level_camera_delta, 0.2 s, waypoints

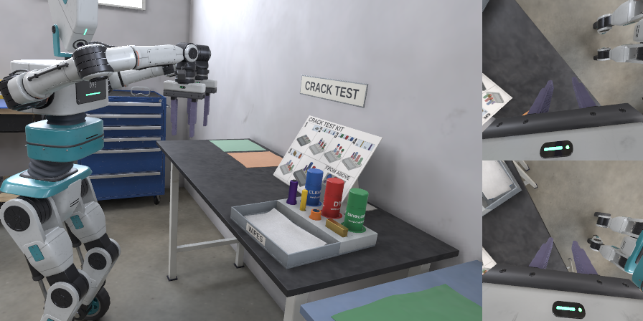R -176 261 1196, -1 100 0, -99 0 13, 49. L -151 261 1399, 0 100 0, -99 0 13, 49. Base. Camera 489, 2 28 96, 100 -8 0

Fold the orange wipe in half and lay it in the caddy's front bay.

R500500501500501500500 L500500500500498500500 B500500571
